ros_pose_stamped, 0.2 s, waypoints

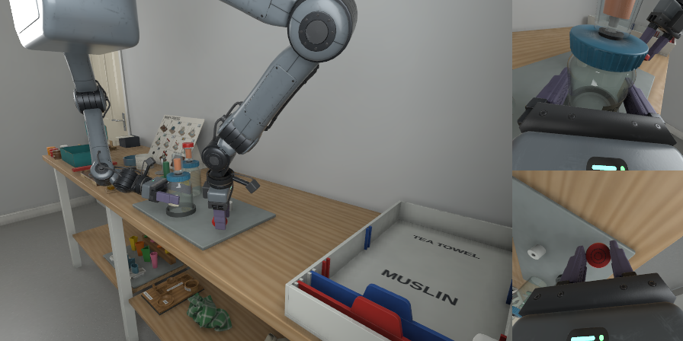R 237 -193 68, 18 22 -96, -76 -59 -28, 41. L 257 46 73, 54 -83 -17, -84 -54 0, 86. Camera -228 -781 416, 69 67 -27, 70 -71 0
right_pose: {position: {x: 0.2371, y: -0.1933, z: 0.0681}, orientation: {x: -0.890, y: 0.432, z: -0.034, w: 0.139}}
right_gripper: {position: 0.0413}
left_pose: {position: {x: 0.2573, y: 0.0458, z: 0.0733}, orientation: {x: 0.673, y: -0.366, z: 0.565, w: 0.306}}
left_gripper: {position: 0.0862}

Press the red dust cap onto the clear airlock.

right_pose: {position: {x: 0.2395, y: -0.1598, z: 0.1035}, orientation: {x: -0.939, y: 0.310, z: -0.049, w: 0.139}}
right_gripper: {position: 0.0312}
left_pose: {position: {x: 0.2576, y: 0.0456, z: 0.0732}, orientation: {x: 0.673, y: -0.366, z: 0.565, w: 0.306}}
left_gripper: {position: 0.0700}
